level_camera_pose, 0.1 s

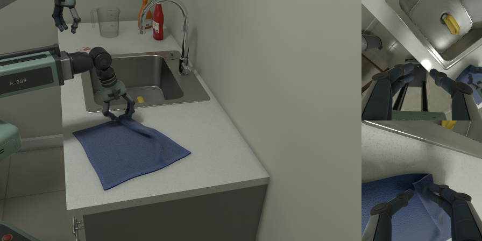R -179 764 1181, 24 96 13, 85 -27 46, 31, tips 0 -25 145, 12 23 146, -12 23 147. L -410 541 1441, 0 100 0, 87 0 -49, 31, tips 0 24 146, 12 -24 147, -12 -24 147. Camera 1717, 2 55 83, 100 -5 0
R455691545524596513585473546031t500500500i500500500m500500500 L398635610500600500587500451031t500500500i500500500m500500500

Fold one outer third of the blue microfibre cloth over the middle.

R462684538520597510583478550031t500499500 L397635610500600500587500451032
